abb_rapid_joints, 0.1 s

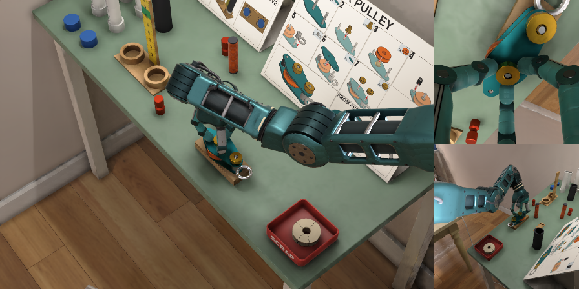R joints -15 50 47 -39 -109 -78, 603 73 66, 0 0 -100, 10 99 0, 26, tips 0 -21 152, 20 12 152, -18 10 152. Torso joints 615. Base. Camera -105 724 1316, 45 -41 -80, -70 -71 -3
MoveAbsJ [-15.1,50.3,47.0,-39.3,-109.0,-78.3], vmax, fine, tool0;
g_MoveTo 26.3;
Set_thumb [0.0,-20.6,152.0];
Set_index [19.9,11.5,152.5];
Set_middle [-18.0,10.4,152.3];
Set_torso [614.6];
Set_base [0.0,0.0,0.0];

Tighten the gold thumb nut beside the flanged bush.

MoveAbsJ [-15.6,42.4,63.1,-40.4,-99.2,-102.9], vmax, fine, tool0;
g_MoveTo 30.8;
Set_thumb [0.0,-22.9,152.0];
Set_index [21.6,12.3,152.5];
Set_middle [-21.0,11.4,152.3];
